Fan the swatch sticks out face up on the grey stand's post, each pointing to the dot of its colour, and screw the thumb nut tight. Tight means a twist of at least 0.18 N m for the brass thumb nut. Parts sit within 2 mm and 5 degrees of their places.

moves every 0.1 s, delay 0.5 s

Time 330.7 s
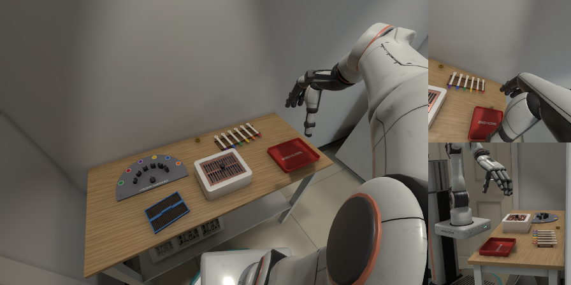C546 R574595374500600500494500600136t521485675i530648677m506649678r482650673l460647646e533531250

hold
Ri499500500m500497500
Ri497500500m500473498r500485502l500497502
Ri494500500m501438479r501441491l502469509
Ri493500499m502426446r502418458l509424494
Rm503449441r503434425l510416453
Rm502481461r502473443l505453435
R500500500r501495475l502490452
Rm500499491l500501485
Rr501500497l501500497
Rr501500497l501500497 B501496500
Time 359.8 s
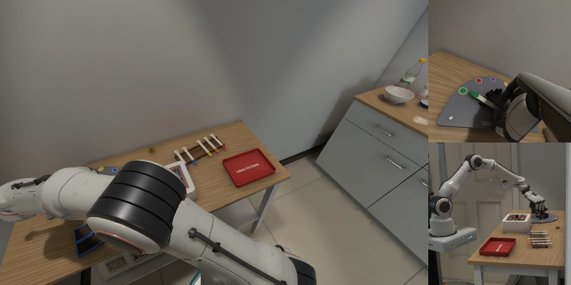C546 R373663334495600505493494600000t525553655i526580657m509564589r485561579l469560572e476557274

Rm500499508r500500505l501496504
Ri500501500m500499508r500498505l500498506
Rt499500500m500501506r500497509l502497506
Rm500500503l501499507
R501498500m499500503r500501504l501499506
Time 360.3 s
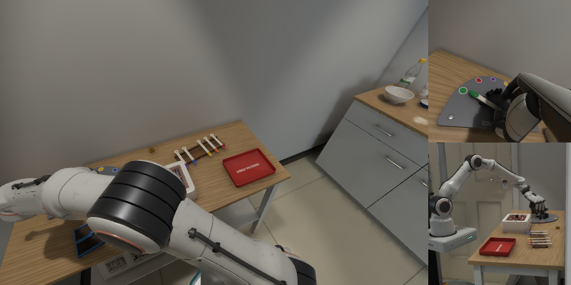C546 R374663334496600505493494600002t525550655i526582657m509564589r485561580l469560572e476557274

Rm499500503r500500503l501500503
R501494499m500500503
R501488499m500500503r500499502
R504478501500499500500
R508471504500496500500m500500502
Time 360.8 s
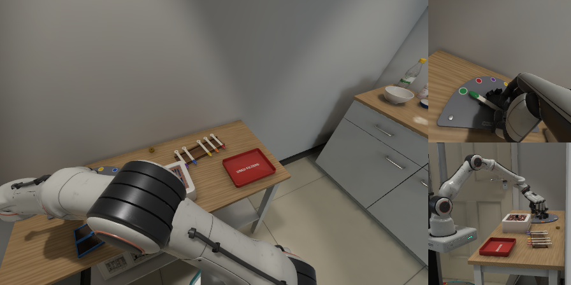C546 R373663334495600505493494600004t524549655i526585657m509563599r486558591l469555582e476557274

R517469510500491499500m500499502
R529472517500486499500l500500501
R539478524500483499500
R544485527500481499500m500500501
R546492528500481499500
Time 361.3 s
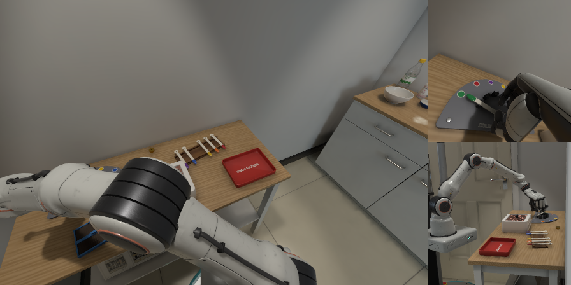C546 R374656334495600505491494599003t524549655i526585657m509563603r486557593l470555584e478555274

R546496527500481499500
R542497525500482499500
R535498521500486500500
R532499519500488500500
R529499517500488499500
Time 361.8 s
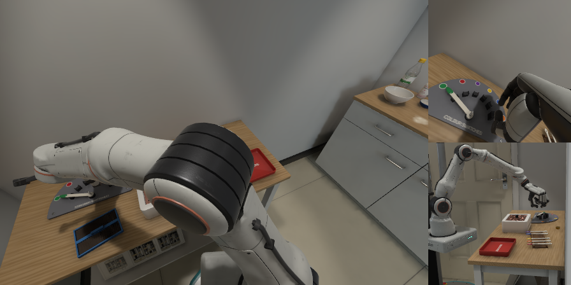C546 R392645345496600504462494592003t524549655i526585657m509562605r486557594l470555585e497542275

R526499515501489499500
R523500513500491500500
R522500513500491500500
R523498514500490500500
R523498513500490500500
